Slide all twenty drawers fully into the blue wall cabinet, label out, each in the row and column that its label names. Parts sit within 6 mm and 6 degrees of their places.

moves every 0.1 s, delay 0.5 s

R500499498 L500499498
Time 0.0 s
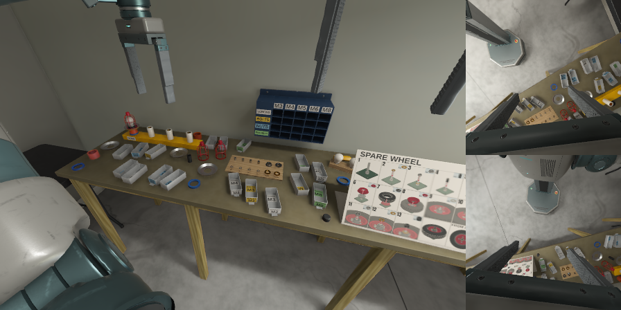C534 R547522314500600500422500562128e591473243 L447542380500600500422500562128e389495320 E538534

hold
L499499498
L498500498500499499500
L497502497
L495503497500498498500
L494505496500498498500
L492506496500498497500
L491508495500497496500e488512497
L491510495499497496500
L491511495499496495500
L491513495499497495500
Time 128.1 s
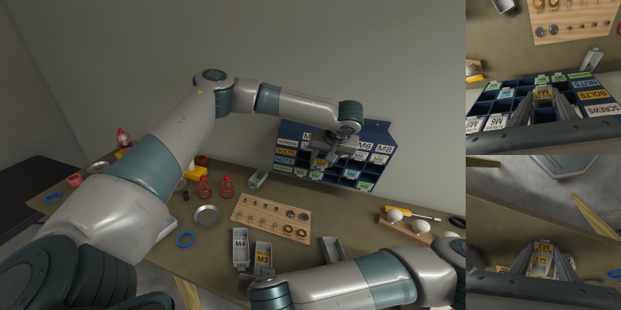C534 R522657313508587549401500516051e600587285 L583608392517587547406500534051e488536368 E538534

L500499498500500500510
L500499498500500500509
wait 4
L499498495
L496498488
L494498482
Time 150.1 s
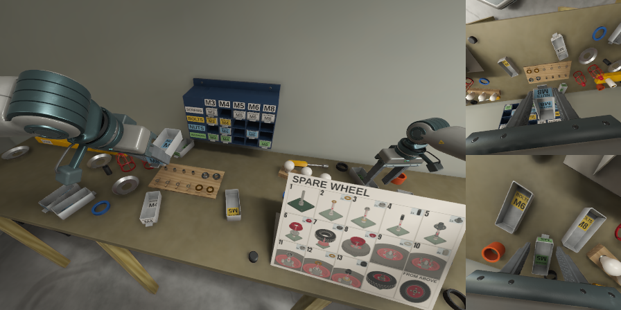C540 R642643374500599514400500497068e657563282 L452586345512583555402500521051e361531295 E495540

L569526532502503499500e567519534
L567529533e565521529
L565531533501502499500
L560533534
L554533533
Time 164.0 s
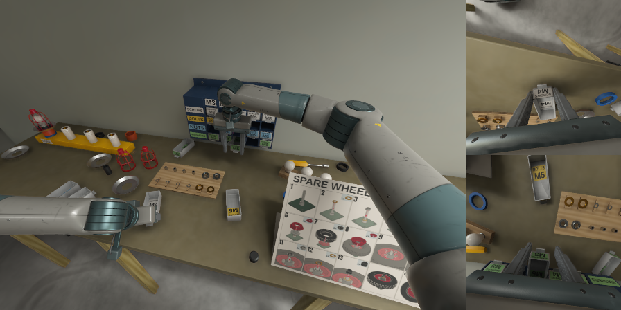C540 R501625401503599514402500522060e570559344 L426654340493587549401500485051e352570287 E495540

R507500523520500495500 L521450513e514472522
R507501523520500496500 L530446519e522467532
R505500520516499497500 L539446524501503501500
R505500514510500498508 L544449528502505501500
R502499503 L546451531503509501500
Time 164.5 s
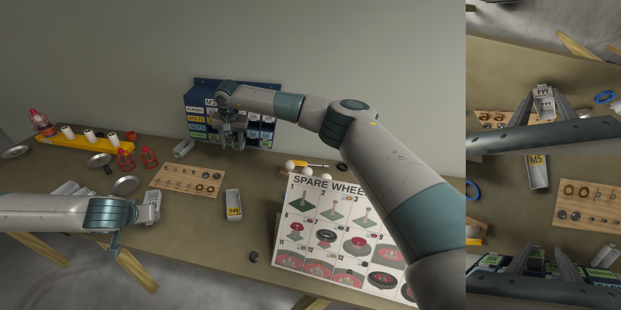C540 R500625408506597525402500522060e568559344 L427651340493587549401501485051e353568288 E495540

R500498491 L548454533503512500500
R501496475500499500500 L549456536504514500500e530473526
R505493462 L550458537504516500500e529473523
R513489451500496500500 L550459540504517500500
R522486445500494500500 L550462541504517499500
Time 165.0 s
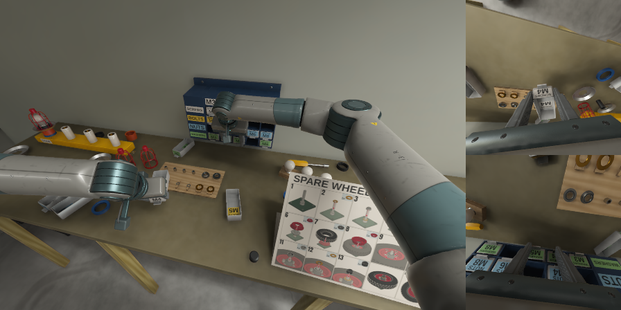C540 R502626417511587548402500522068e570559344 L440628350494586550401500488051e364553302 E495540

R530482443499491500500 L550463543505517499500
R535480444499490500500 L549466544505516499500
R539478447499489500500 L546469544504514499500e532489519
R541477448499488500500 L542473543503510499500e534490519
R543476450499487500500 L534479539502506499500e532492517
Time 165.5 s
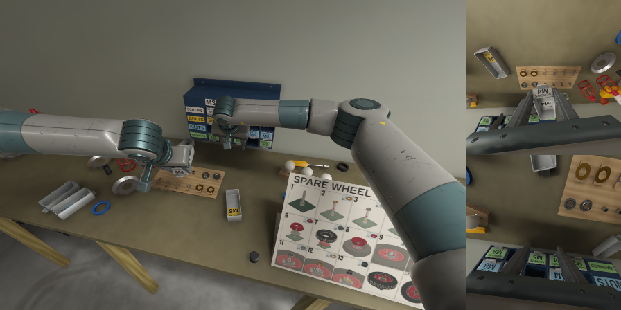C540 R503624407510586549402500521068e576558344 L458613364503584554400500507051e374544310 E495540

R544476451499487500500 L527485534
R542477454499488500500 L517491526
R539478458499490500500 L509495517
R534481465499492499500 L503498509
R528484471499495499500
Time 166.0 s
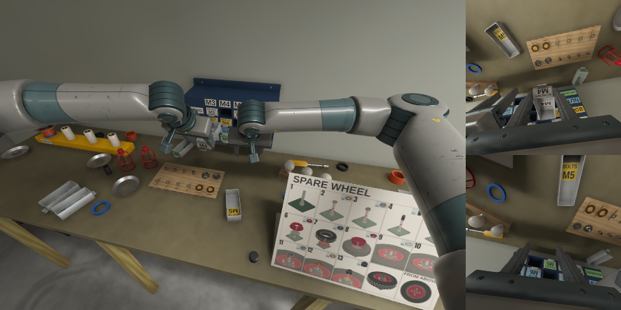C540 R516617385503586551400500506068e598553338 L477600382516582555404500528051e386538318 E495540

R520489479
R513492486
hold
R502497496
hold
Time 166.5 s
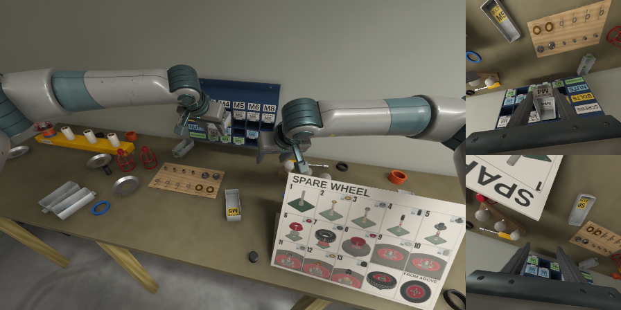C540 R533608367494586550401499490068e621548325 L485596393518581556405500530051e394537322 E495540

hold
hold
hold
hold
R498499499 L498498498
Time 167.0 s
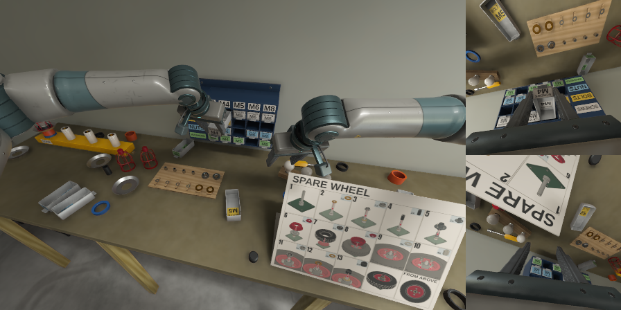C540 R539605362494587549401500488068e627546320 L485596394518581556405500530051e395537323 E495540

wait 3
L499499499
hold
hold
L499500501
L499500503
L499500504
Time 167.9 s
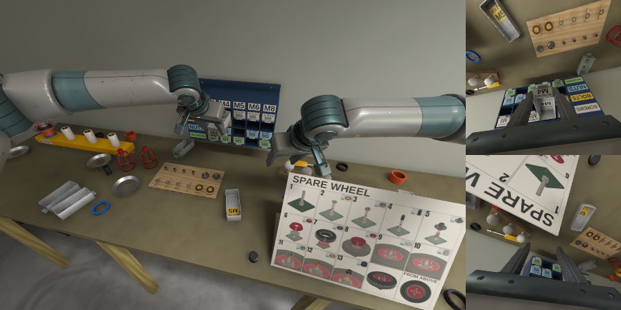C540 R539604362494587549401500488068e627546320 L484596394518581556405500530051e394537322 E495540

L499501505
L498502505
L498502506
L499500506
L502498507498498500500
L506494511495495502500
L510491517492492503500
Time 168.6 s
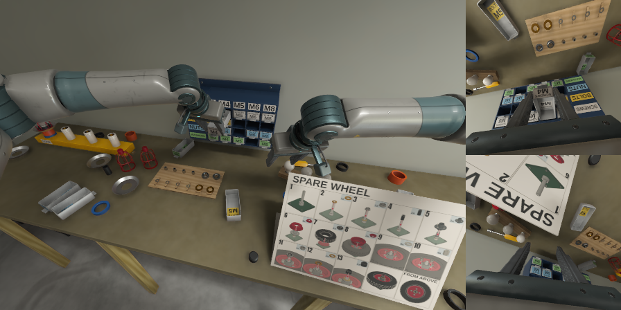C540 R539605362494587549401500488068e627546320 L484596395518581556405500530051e395538323 E495540

L512491526492493502500
L513493534495495501500
L511495538498497500500e537502512
L509497537e533504510
L506498530e527504508
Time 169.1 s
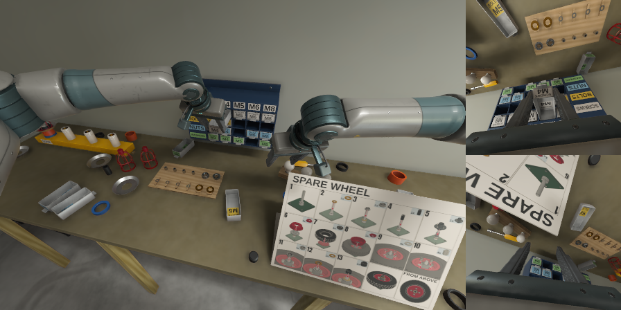C540 R539604362494587549401500488068e627546321 L485596399516583553404500528051e397538324 E495540

L504498521
L502499511
hold
hold
hold
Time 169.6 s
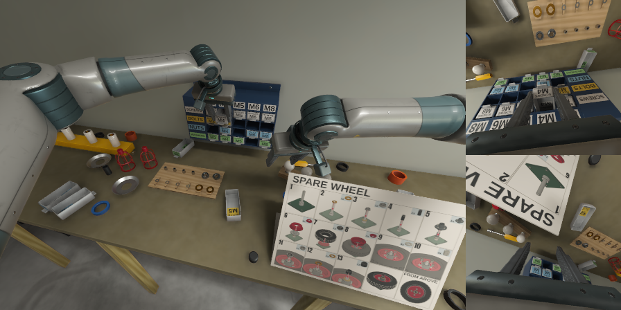C540 R539605362494587549401500488068e627546320 L490594413511587548402500522051e413536329 E495540

L499499498500501500510
L499499498500501500509
hold
hold
L498499498
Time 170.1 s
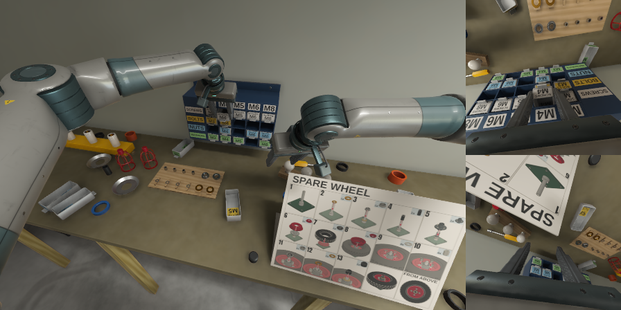C540 R539605362494587549401500488068e627546320 L491594418511587549402500522051e417537330 E495540

L497499491
L495499484
L495498478500499500500
L497498478
L504498482
L512499488
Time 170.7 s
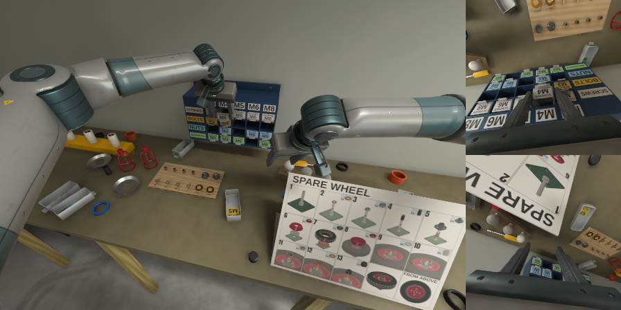C540 R539605362494587549401500488068e627546320 L491594418512587549403500523060e417537330 E495540

L514499500
R499499499 L512500511
R494499500500502500500 L508500519
R488498500500506500500e482495513 L505499521e521503505
R481498501499515500500e465493524 L503499518
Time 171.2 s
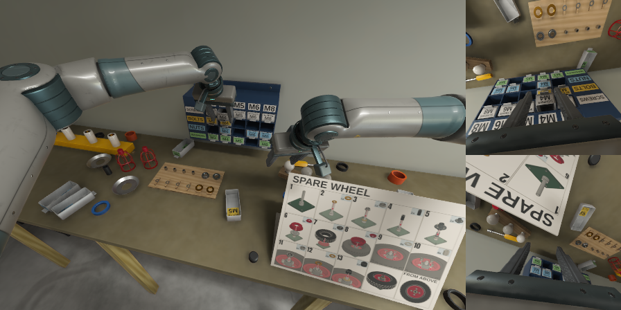C540 R539604362494587549401500488068e627546320 L491594411511586549402500522060e413536329 E495540

R478499501499525500500e452491531 L501498512501500500508
R476501502498536500500 L499498501
R475503502497543500500e430486535 L494498490
R476504501497547500500e426471529 L486497477
R477505500498549500500e427461521 L476498467
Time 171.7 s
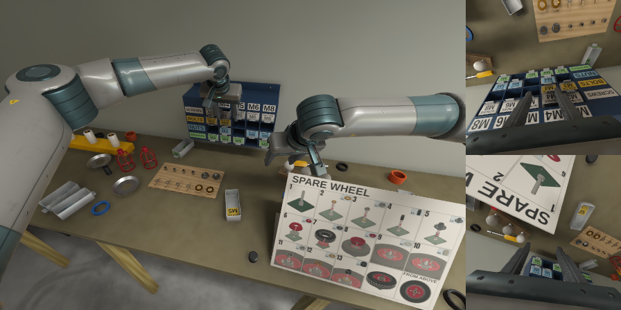C540 R536605362496587549400500492068e625546322 L495594416511587548402500522060e419537331 E495540

R479506500499550501500e432467515 L462500463499502500500
R479508501499550502500e437477511 L449505465497503500500
R480509502499550502500e445488509 L439512475496505501500
R480511502499550503500e452498508 L435519487495505501500
R481512502500550503500e460509508 L435526499495506502500
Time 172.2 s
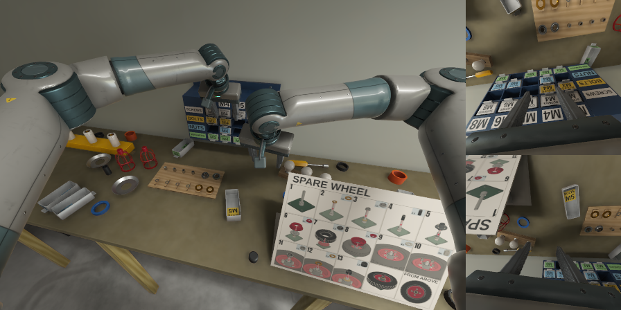C540 R527606363521589541410500544068e600540335 L493594414511587549402500522068e419537330 E495540

R482514501500549503500e464505505 L437530508495506502500
R483515501500549503500e468506504 L441534515495506502500
R483516501501549503500 L444536521495506502500
R483517501501549503500 L448539526495506502500
R483520501501549503500 L452541530496506502500
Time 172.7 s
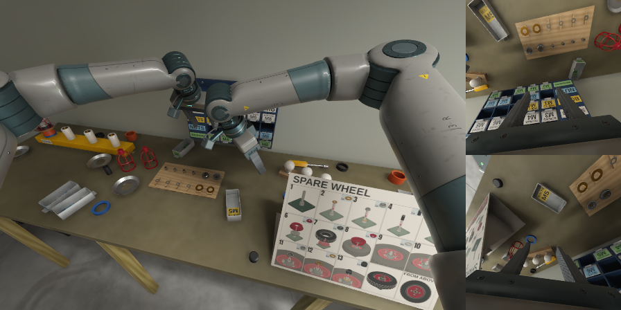C540 R519610364541590516463500593068e576530340 L472598404513588545404500527068e397537323 E495540

R484522501502549502500 L457544533496506502500
R484523501502549502500 L462546535497505502500
R484525501502549502500 L467546535497504502500
R485527501502549502500 L473545533498503502500
R485530501503547502500 L481541528499503502500
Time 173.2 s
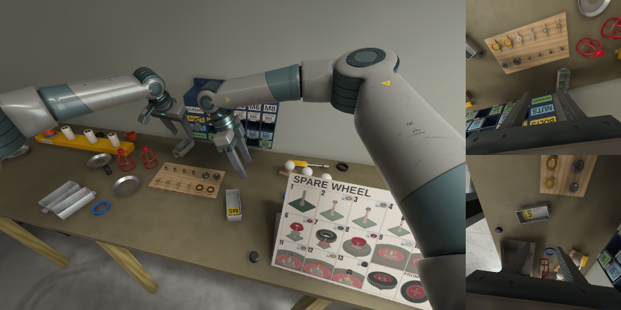C540 R511618365536592484540500592068e563535342 L446615413515592536407501536068e386550319 E495540

R486532501503544501500 L489536522
R488532500502536501500 L495527514e530518511
R490532499502528501500 L498518507e522511508
R494526499501517500500 L500509502
R497520499501509500500
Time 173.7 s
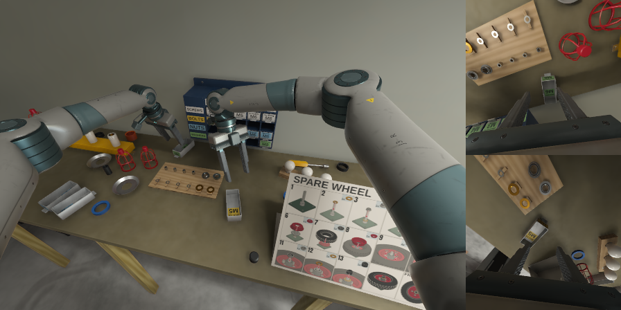C540 R504629366516593467590500544068e564545344 L432634427515594531409501542068e396563325 E495540

hold
L501499498500500500500
R500501499 L501498498
hold
hold
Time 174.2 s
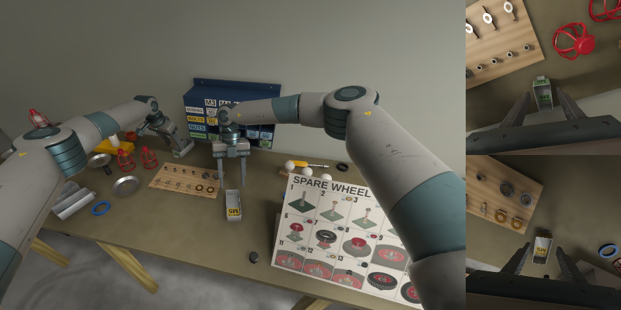C540 R500641366503594465600500507068e566552344 L430643431515594531410500543068e402567327 E495540

hold
hold
hold
R502499499 L502498498
hold
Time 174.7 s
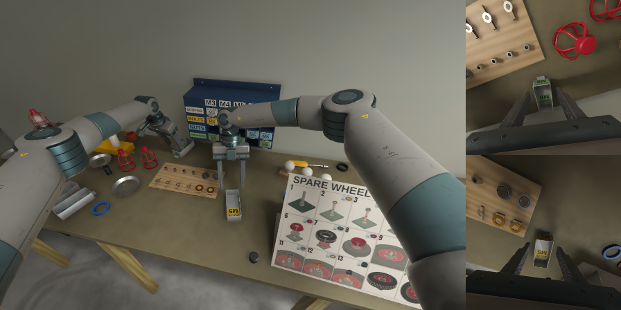C540 R499643366502594466600500507068e566553344 L430643431515594531410500543068e403567327 E495540

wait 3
R501506498
R502515498
R502525498
R501529499
R501526499
R501520499
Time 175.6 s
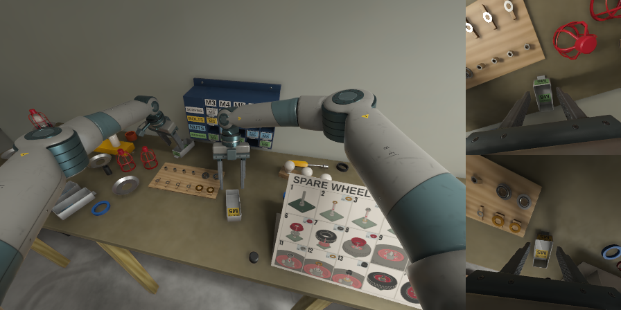C540 R500643366502594466600500507068e566553344 L430643431515594531410500543068e403567327 E495540

R501511499 L501498497
hold
R500501499
hold
R500499499501500501472
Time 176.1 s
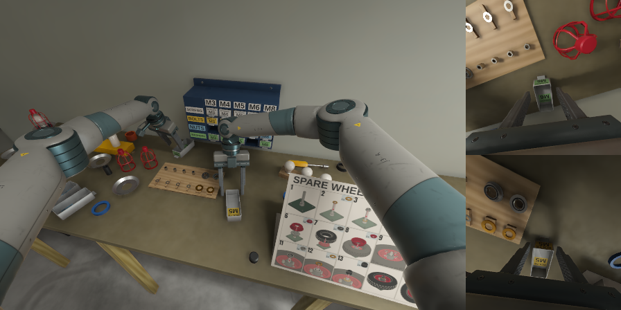C540 R500653366503594465600500507068e565559344 L430643431515594531410500543068e403567327 E495540

hold
hold
R501499499500500500500
hold
R501499499
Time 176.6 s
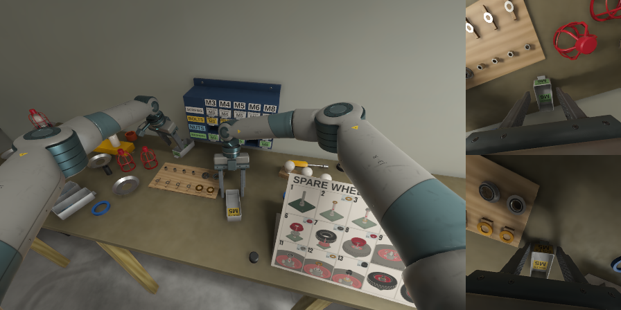C540 R500655366502594466600500507061e565561344 L430642431515594531410500543068e402567327 E495540

hold
hold
R501492499
R501484500500499500500
R500470503500498500500
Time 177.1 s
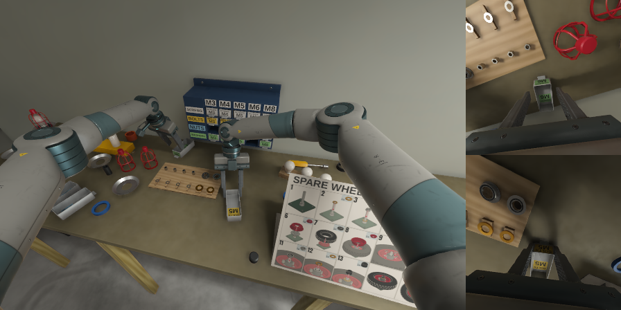C540 R500655366502594466600500507051e565561344 L430642431515594531410500543068e402567327 E495540

R498460507500494500500
R494455511499484500500
R489456513499473500500
R484461513498462499500
R483465513499455499500
R483469510499451498500
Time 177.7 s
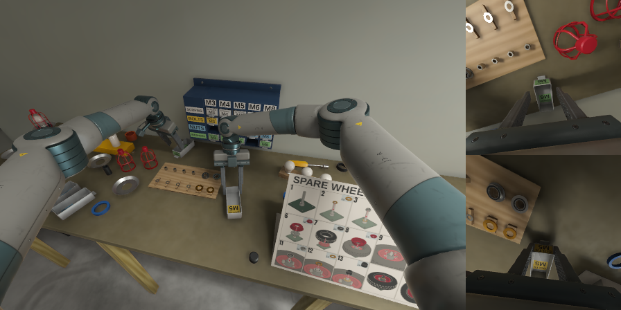C540 R500649367502594466600500508051e566559344 L430642431515594531410500543068e402567327 E495540

R484471508499450499500
R487474505499450498500 L501498498
R489476503499450498500
R492478502499449498500
R495479501499449498500
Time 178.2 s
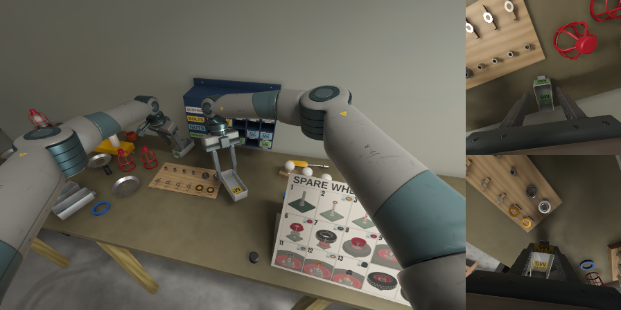C540 R495633373518593469586501551051e552551344 L430643431515594531410500543068e403567327 E495540

R499480500500450499500
R501481500500450499500
R505481500500450499500
R508482501500450498500
R511482503500450498500e532477499
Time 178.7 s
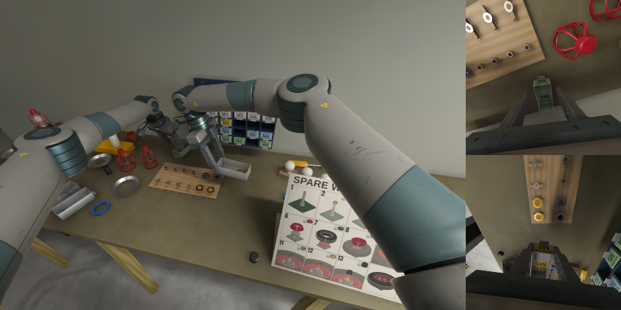C540 R489623375537592488530500595051e538544341 L430643431515594531410500543068e403567327 E495540

R514484505500450498500e539477498
R517484507501450499500e547481498
R519485510501451499500e553486498
R520486513501454499500
R519488516501458499500
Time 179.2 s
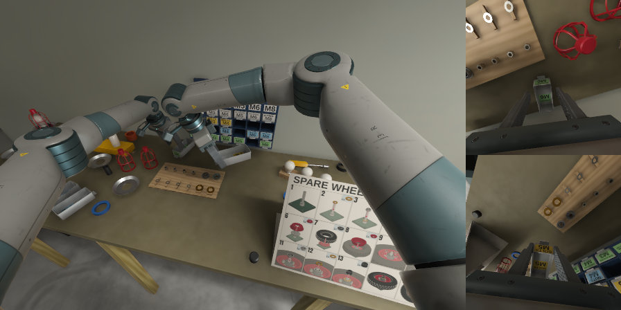C540 R491615376536591520452500588051e547532341 L430643431515594531410500543068e403567327 E495540

R517490519501466500500
R515491521501474500500
R511493519501484500500
R507496516
R504498509501497500500
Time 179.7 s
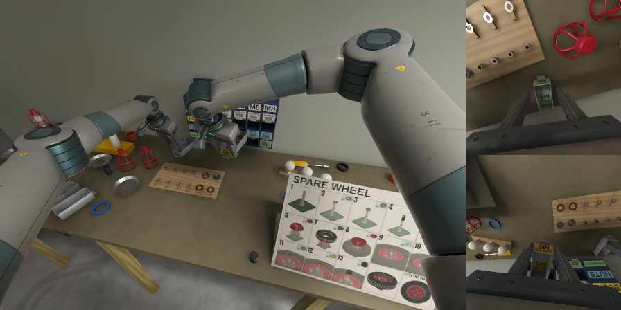C540 R497609380518590539409500542051e563526340 L430642431515594531410500543068e403567327 E495540

hold
hold
hold
R501500501 L502507498
R502500503500500499500 L502516498500499500500
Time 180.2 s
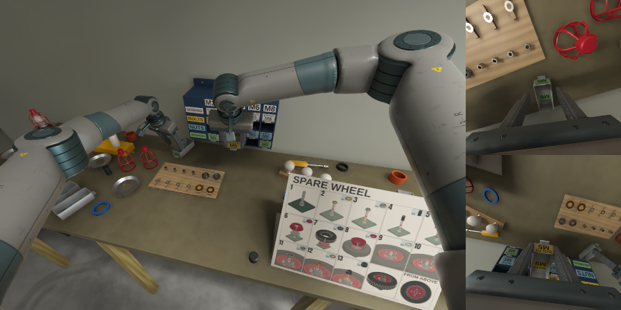C540 R501607388506590543401500513051e578526338 L430642431515594531410500543068e402567327 E495540

R503501505 L502526498
R504502505 L501528499
R504502504 L501525498
R505502504 L501518498
R504500506500501501500 L501511497
R502497508498502501500 L500505498500500501472
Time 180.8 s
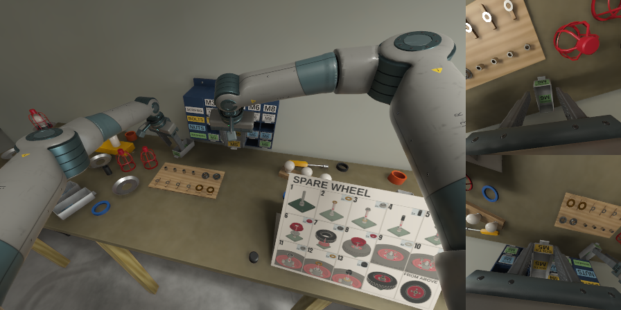C540 R502607390506590543401500513051e578527338 L430645431515594531410500543068e403569327 E495540

R499493513494505501500 L500501498
R498491519492507501500
R500491529493507501500
R503493537495505501500
R507495541 L501499498500500500500
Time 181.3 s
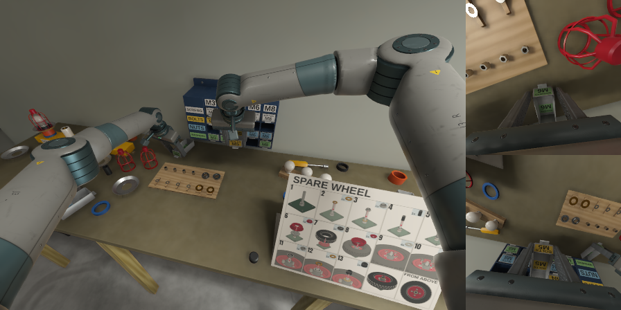C540 R503608392506590543401500513051e579528339 L431655431515594531409500542068e406575327 E495540

R508497540
R508499532
R506499522
R503499511
R502499504
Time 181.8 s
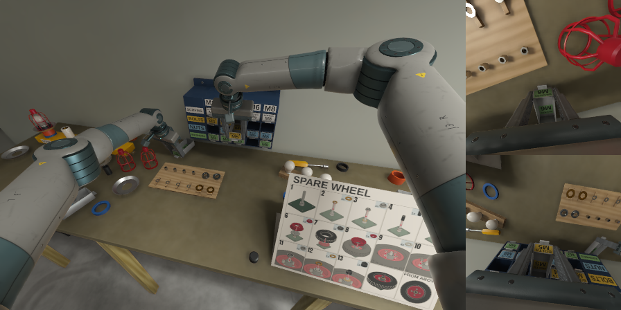C540 R503605402508594534402501521051e573529340 L431655431514594531409500543051e407575328 E495540

hold
hold
R501499499500500500510
R501499499500500500509
hold
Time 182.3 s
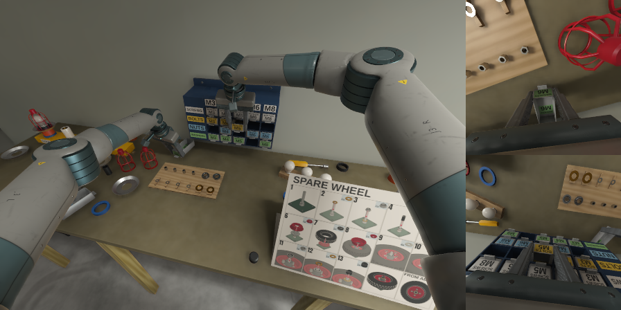C540 R506605414508594533402501521051e569533341 L431655431514594531409500542051e406575327 E495540

hold
R500499498
R499499492
R497498485501500501500 L500498498
R496497480 L501493497
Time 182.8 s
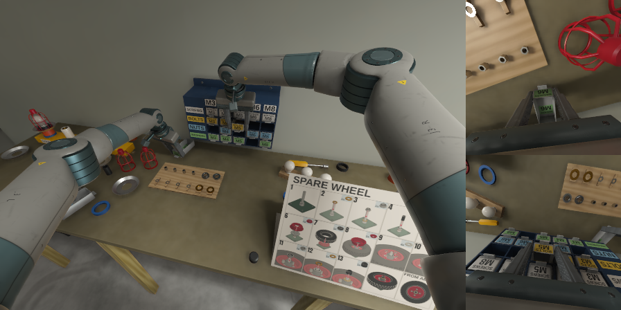C540 R506605415508594534402501521060e569533341 L431655431514594531409500542051e406575327 E495540

R494497480500500501500 L501485496
R489497486 L500471490
R486497494 L496460482e470475491
R488498505502500499500e481502502 L489454469
R494499514505500499500e485500501 L483452457
R501499520511500498500e489500502 L481456446500500499500
R504500521514500497500 L484460438
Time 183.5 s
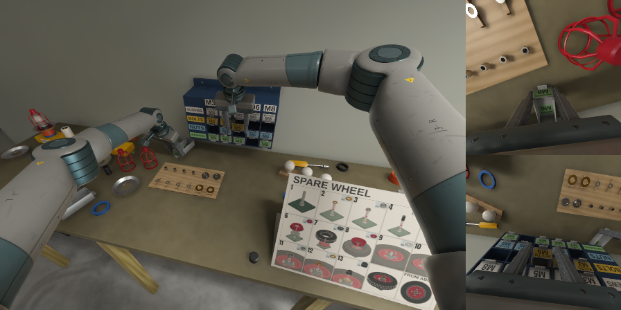C540 R504605410507594534402500521060e572531340 L431654431514594531409500543051e405574327 E495540

R504500517513500497500 L492466434
R504500512508500498508 L502470432500499499500
R503500502 L514474433500498499500
R505500490 L526477435501498499500e475485476
R511501474 L539480441501498499500
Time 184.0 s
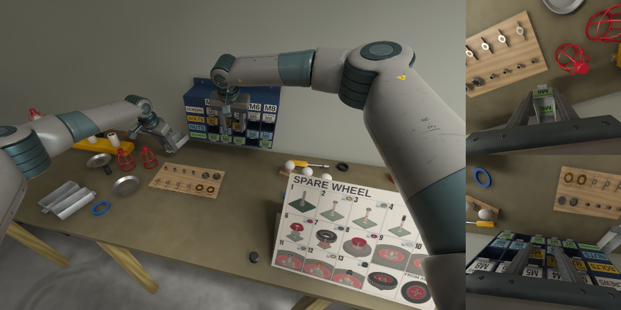C540 R501604412508592538402500522060e567530341 L426637419514594532409499542051e385561319 E495540

R521502462500502501500 L549482447501497499500
R537505453499509501500 L559486455501497498500
R552508449498518501500 L565489464502497498500
R563510450497527501500 L569493472502497499500e531494528
R570511453496534502500 L571496479502497499500e540495534
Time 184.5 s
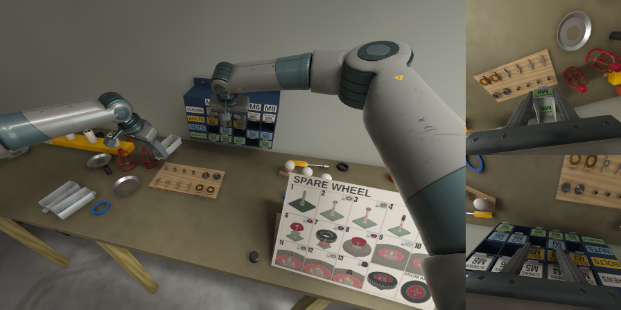C540 R502605416511587548402500522068e568530341 L428625392514593533408499540051e365554303 E495540

R574511458495539502500 L573498486502497499500e548497538
R577511461495542503500 L574500491502497499500e552499538
R578511464495543503500 L574503497502497498500e559503538
R578512467496544503500 L573505502e563507536
R578512470497545504500 L572508508502498499500e565510533
